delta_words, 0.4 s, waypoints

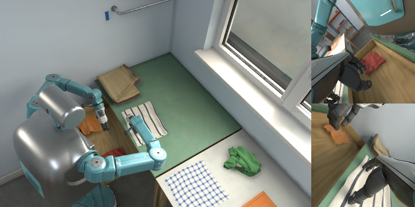R -107 1401 929, 12 99 9, -48 -2 88, 92, tips 15 -7 124, 21 99 126, 4 99 125. L -293 1374 903, 0 100 0, -53 0 85, 34, tips 15 -23 124, 21 -71 125, 4 -71 125. Base. Camera 2218, 3 78 62, 100 -3 0

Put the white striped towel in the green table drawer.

R right 10 up 21 away 5 tipnear 1 tipleft 1 close 30t500517501i500487500m501488500 L right 30 up 8 away 4 open 25t500513500i500488500m500487500
